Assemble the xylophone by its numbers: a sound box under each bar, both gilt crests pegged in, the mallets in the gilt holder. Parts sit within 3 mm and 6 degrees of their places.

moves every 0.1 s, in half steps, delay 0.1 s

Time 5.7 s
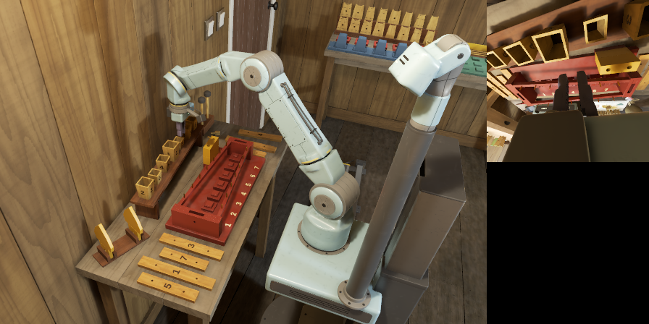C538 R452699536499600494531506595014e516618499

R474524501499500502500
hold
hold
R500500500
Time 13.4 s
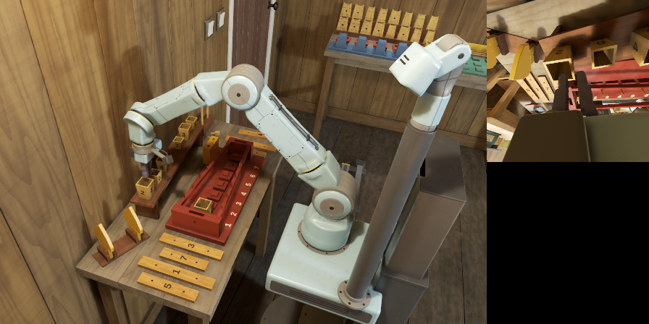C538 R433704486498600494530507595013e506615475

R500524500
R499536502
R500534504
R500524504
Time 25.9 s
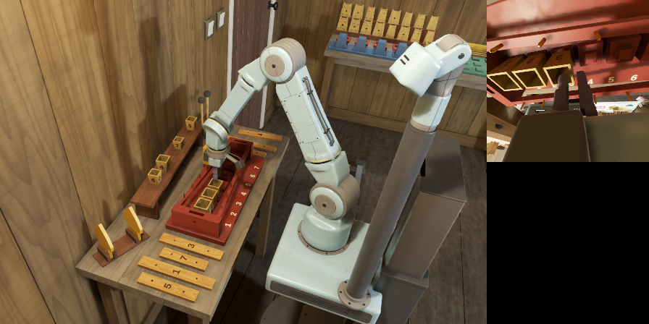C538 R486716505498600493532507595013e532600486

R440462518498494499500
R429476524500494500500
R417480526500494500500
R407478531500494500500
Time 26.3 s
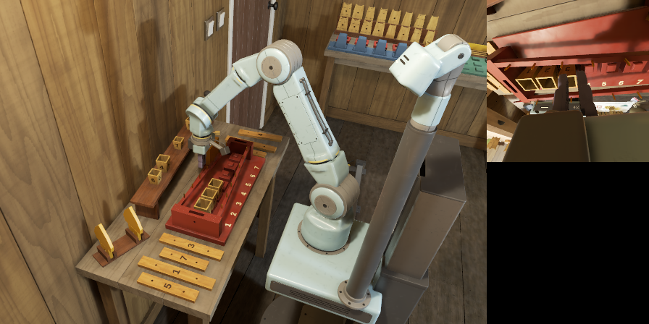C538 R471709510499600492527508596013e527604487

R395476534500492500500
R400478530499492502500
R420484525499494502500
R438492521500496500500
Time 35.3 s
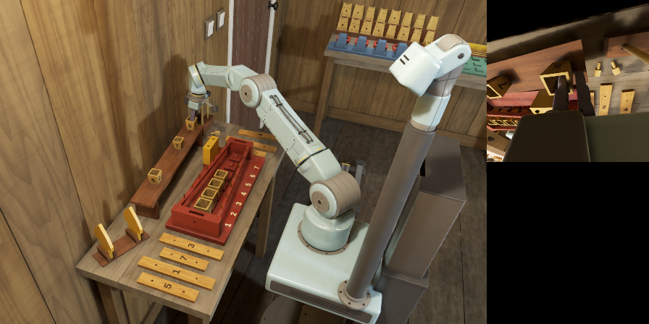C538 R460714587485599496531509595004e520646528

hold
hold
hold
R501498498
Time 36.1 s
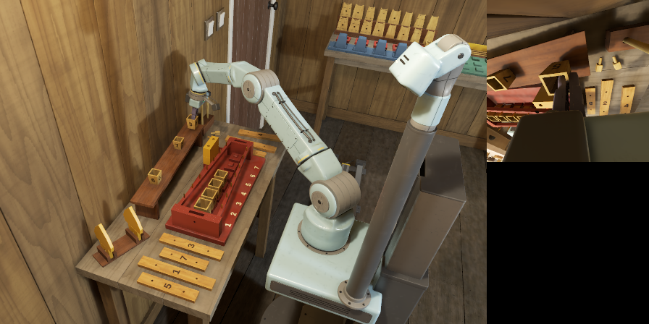C538 R463710583484599496531509595003e523637525

R542486435
R551486423e548414458
R558484411
R563484404
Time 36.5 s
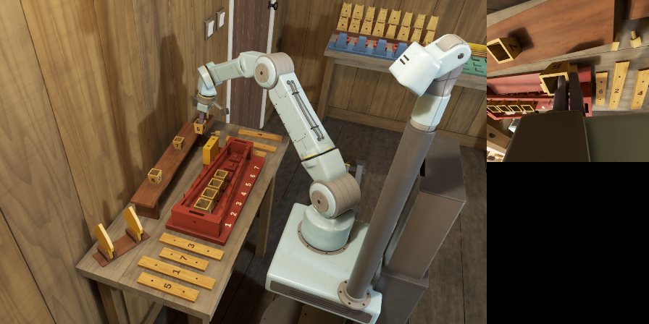C538 R474706566484599496531509595003e532618516

R565484398500502500500
R563486402
R556488416
R541494437
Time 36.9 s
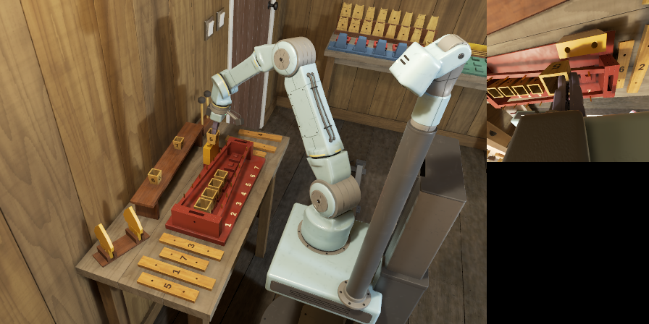C538 R487703546484599497532508595003e543603502

R539506438
R544522429
R540546440
R528566461
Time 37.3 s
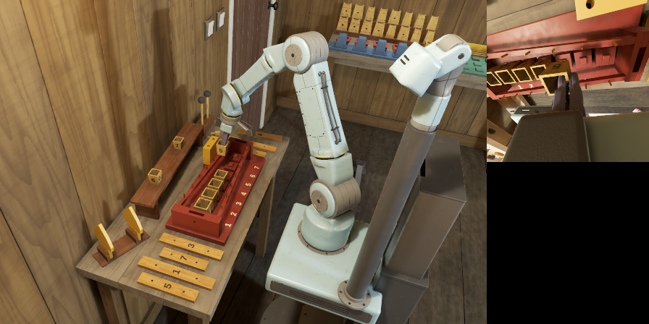C538 R496708532484599497531508595003e547598496

R514570480
R506560490
R501534498
hold
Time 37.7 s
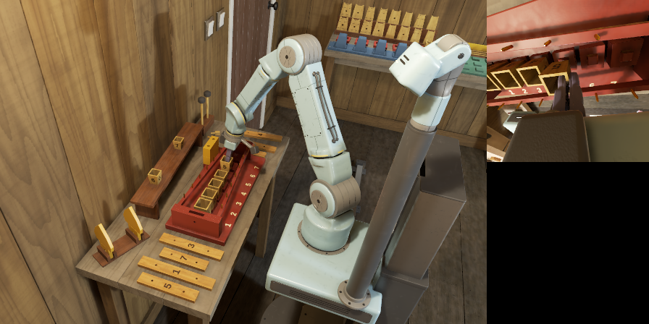C538 R498720529484599496531509595003e543603501

R500500500
hold
hold
hold
R500510500498502499500
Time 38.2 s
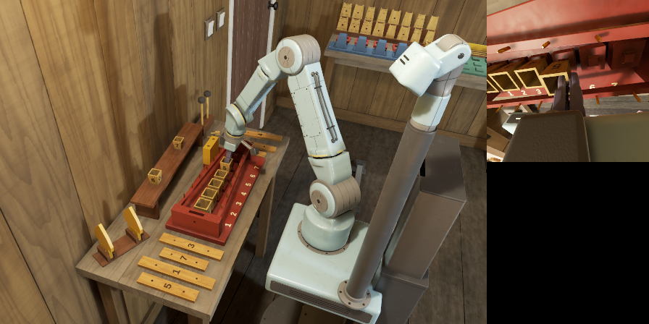C538 R498720529484599496531509595003e543603502

R499520502
R499526502
R500526500
hold
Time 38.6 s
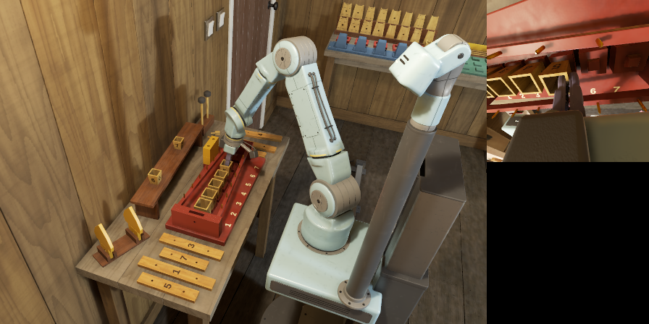C538 R498725529484599496532509594003e541606505

R500504500
R500502500
hold
R500502500500500500510
R500502500500500500507
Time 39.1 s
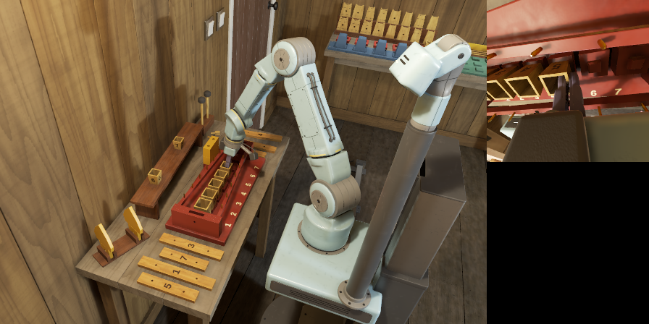C538 R498726529484599496532509594005e540606505

hold
hold
R500496500
R503478499
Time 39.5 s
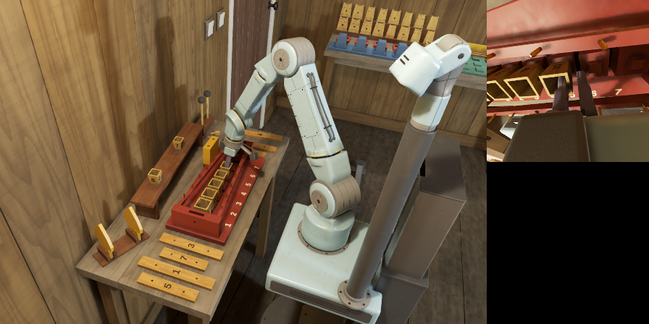C538 R498726529484599496532509594013e540606505

R500458496
R478444485501500498500
R451442477500498496500
R434456470498498495500
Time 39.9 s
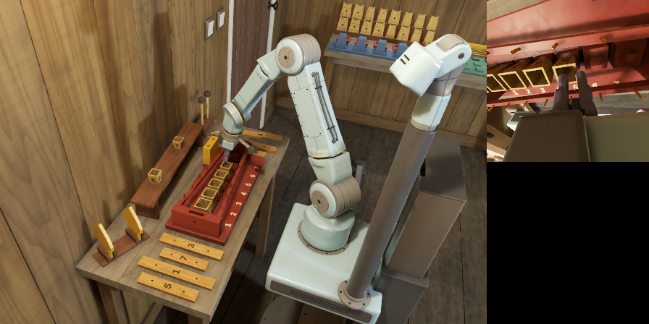C538 R493715526486599496532509594013e541601497

R427474468498496495500
R421484465498496495500
R419488465498496495500
R405486457498496495500
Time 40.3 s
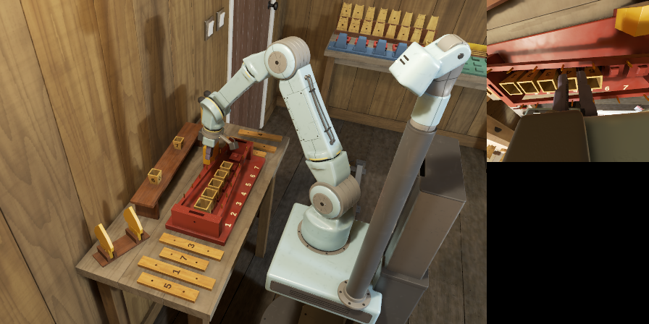C538 R476710519490599494530509595013e532603492

R388484451498496495500
R385484447498496495500
R390484451498496495500
R411486459498496495500
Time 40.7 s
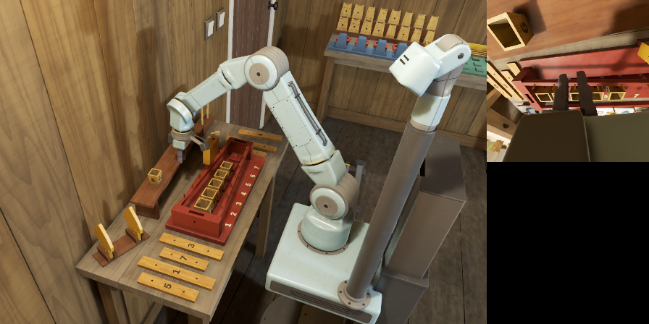C538 R452707508494600492527509596013e518610487

R432492470498496495500
R445504475
R454514480499498497500
R473512487
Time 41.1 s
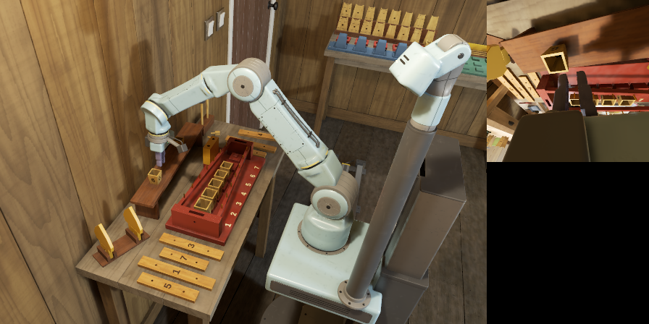C538 R439707502498600491525509596013e508617485

R491504496
hold
hold
hold
hold
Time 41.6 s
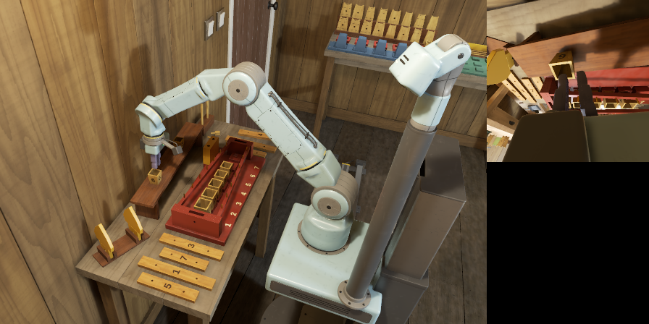C538 R437708502498600491525509596013e507618485

hold
R501500503
hold
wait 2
R499516497
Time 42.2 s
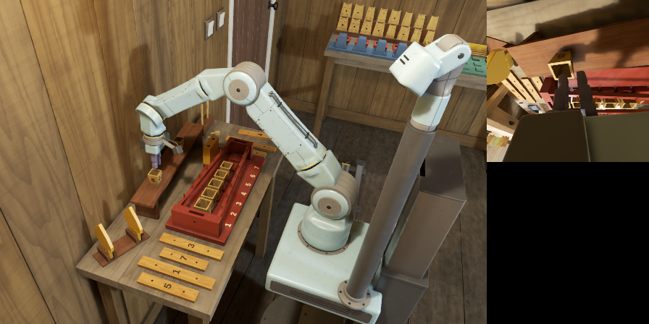C538 R438708502498600491525509596013e507618485

R499532497
R500536500
R503530503
R503518503
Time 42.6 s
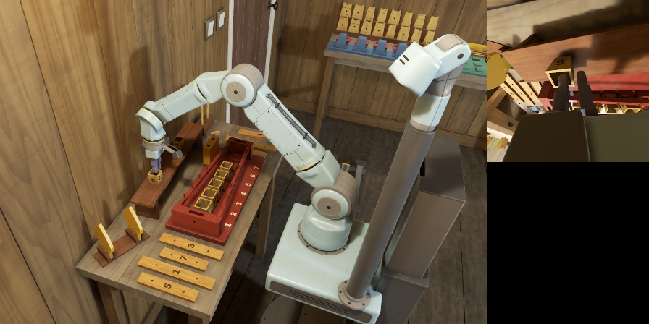C538 R438714502498600491525509596013e505620486

R499506502
hold
hold
R500500500500500500487
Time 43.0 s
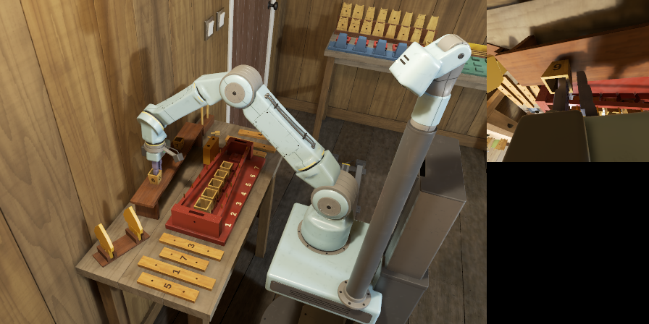C538 R438715502498600491525509596013e505621486

hold
hold
hold
hold
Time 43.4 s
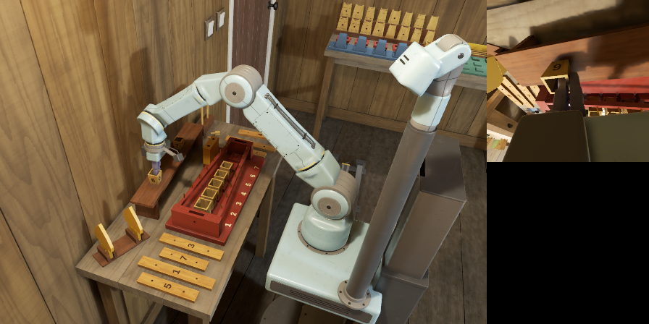C538 R438715502498600491525509596003e505621486

hold
R502496501
R510482506
R523470513
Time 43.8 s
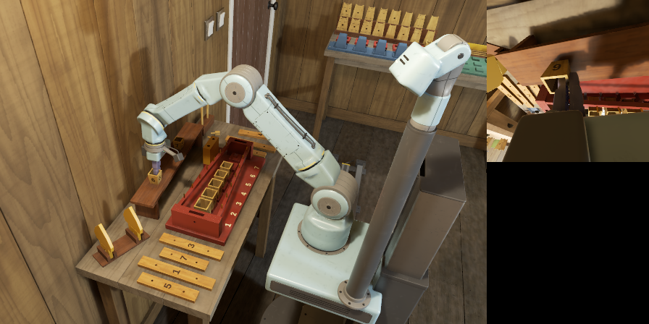C538 R439714503498600491525509596003e506620486

R538472523500502500500
R554480533
R573484545500502500500
R587486553500502500500
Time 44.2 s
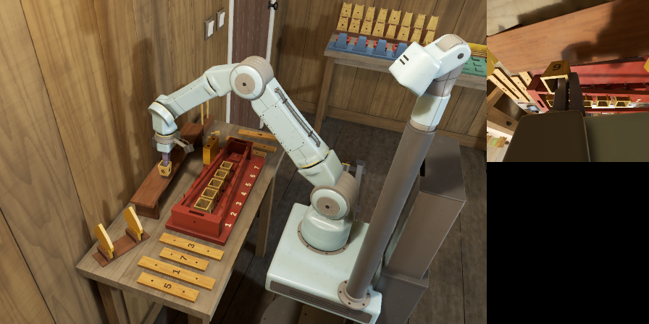C538 R450709510498600491526509596003e515613489

R600484562500504500500
R607482567
R612482566500502500500
R608484565501504498500
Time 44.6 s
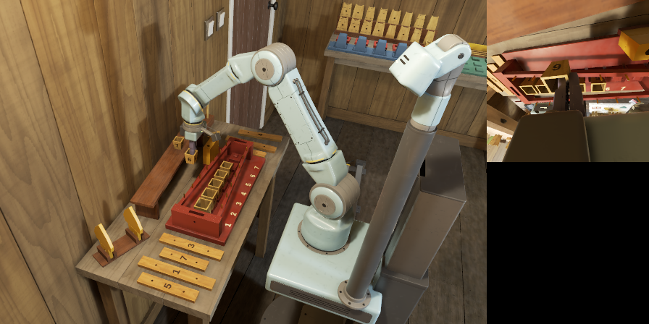C538 R474705524497600491529510595003e530604493

R585486552
R568492541498502499500
R569504544
R576520548500502500500
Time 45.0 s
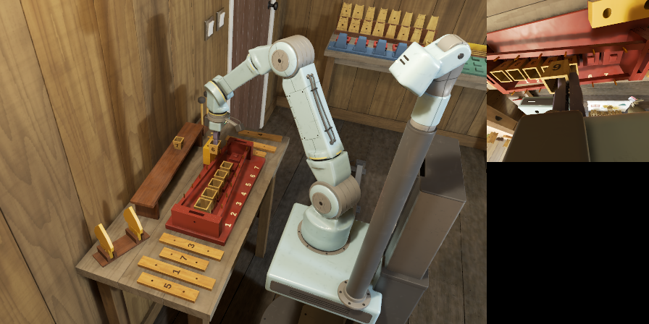C538 R491703535497599490530510595003e540601496

R566546540
R549568529501502498500
R526570516
R512560507
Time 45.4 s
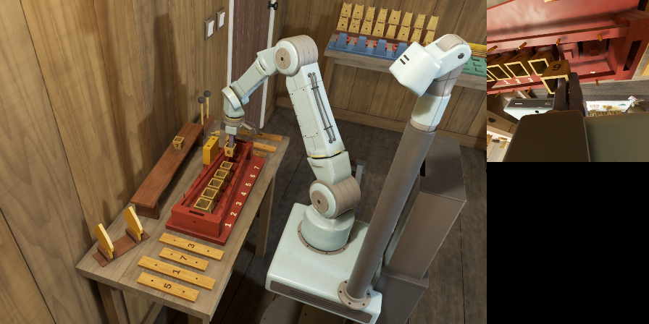C538 R502716541498599490532510594003e541605504

R504534501
hold
hold
hold
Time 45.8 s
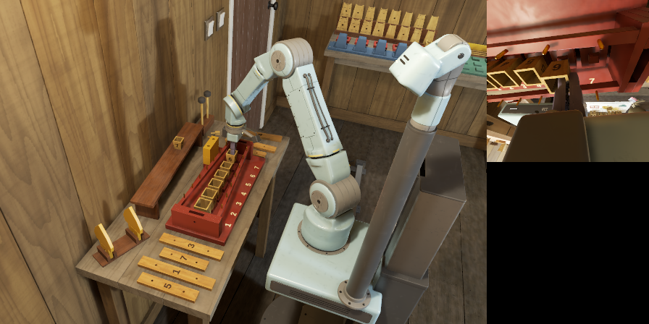C538 R503720541498600490532510594003e539607506

R499508502
R499518502500502500500
R499526502
R500526500
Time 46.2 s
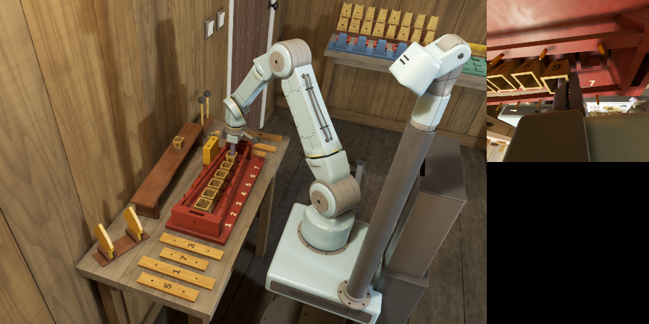C538 R502724542498600490533510594003e538609508

R500518500
hold
hold
R500500500500500500510
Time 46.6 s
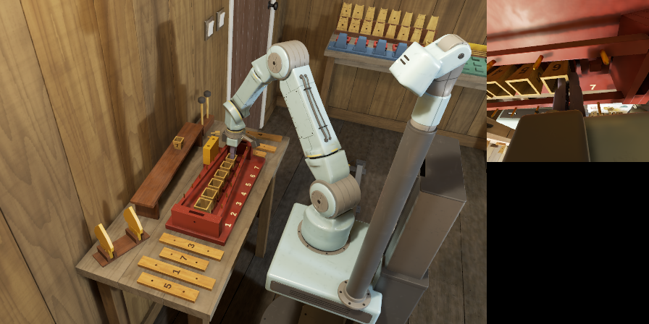C538 R502726541498600490533510594003e537610509

R500500500500500500507
hold
hold
R500488500
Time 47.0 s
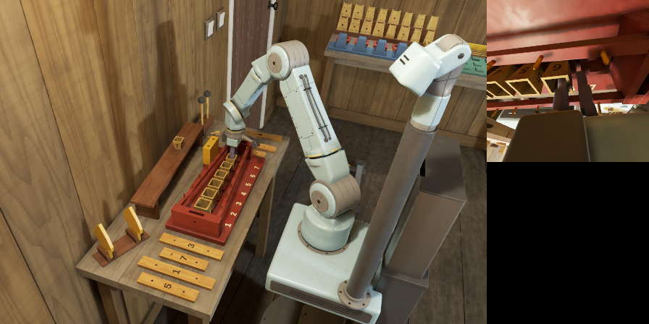C538 R502726541498600490533510594013e537610509

R498468499
R485448501502498501500
R461440500504498500500
R442448501505498498500
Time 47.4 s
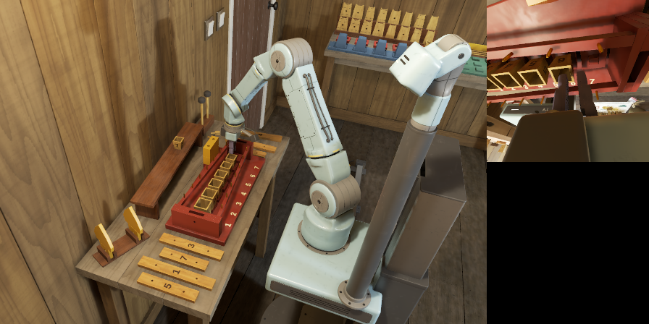C538 R498716542498600492532508594013e538606504

R432468504507498498500
R421482506508498497500
R406486505510496497500
R392486503512494496500
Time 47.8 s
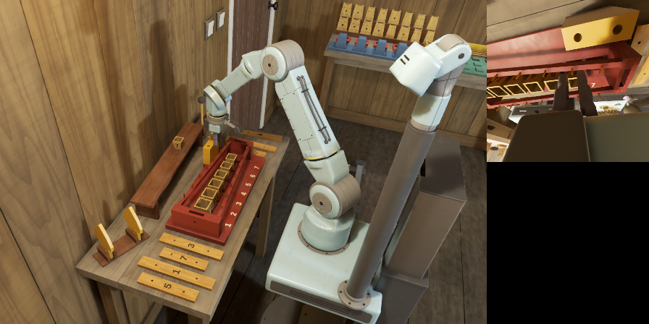C538 R481710543500600498530502595013e529609500

R382484506512494496500
R387484504511496498500
R414488506509498499500
R432496504507498498500
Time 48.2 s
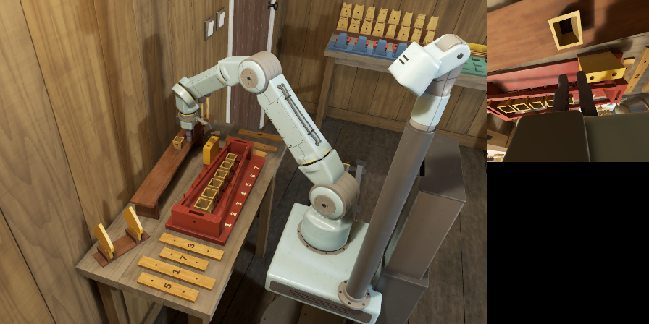C538 R458707544502600507527493596013e515617498

R441510503505498498500
R456514502504498500500
hold
R497502501
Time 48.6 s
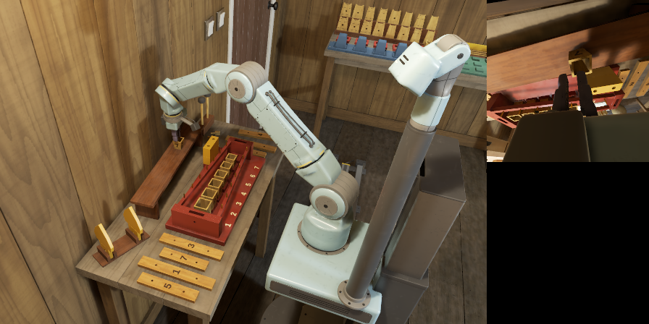C538 R449709544503599510525490596013e509624498

R500500500
hold
R500508500
R501524503
R502534505501498498500
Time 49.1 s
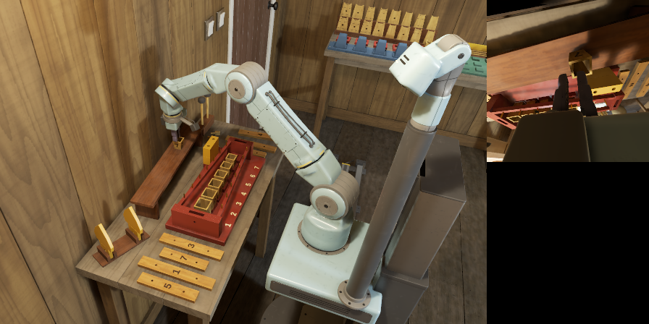C538 R449710545503599510525490596013e508625498

R503532510
R503524510500500500500
hold
hold
